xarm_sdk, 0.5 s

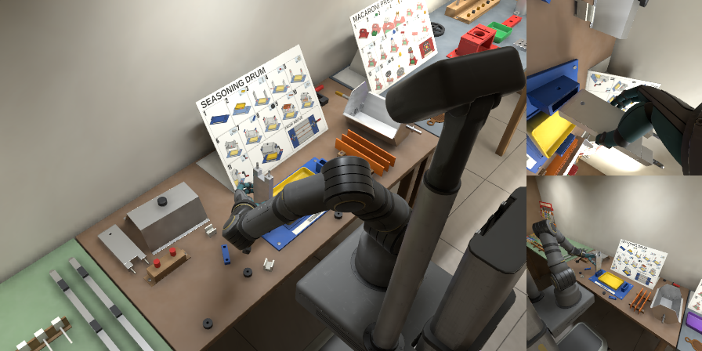R 396 83 135, -1 -90 -43, 100 -1 0, 52, tips 11 7 105, 20 72 105, 6 72 105. Base. Camera -234 685 1116, 50 -48 -72, -70 -71 -1
arm.set_servo_cartesian([396.4, 83.1, 135.2, -179.9, 64.8, 89.5])
arm.set_gripper_position(545)
arm.move_thumb(11.4, 7.4, 104.6)
arm.move_index(20.2, 71.7, 105.4)
arm.move_middle(6.0, 71.9, 105.4)
base.move(0.0, 0.0, 0.0)

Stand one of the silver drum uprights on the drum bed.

arm.set_servo_cartesian([396.7, 81.0, 123.9, -183.4, 66.9, 85.8])
arm.set_gripper_position(390)
arm.move_thumb(11.9, 41.3, 96.8)
arm.move_index(18.9, 54.3, 103.7)
arm.move_middle(5.2, 53.9, 101.2)
base.move(0.0, -0.1, 0.0)
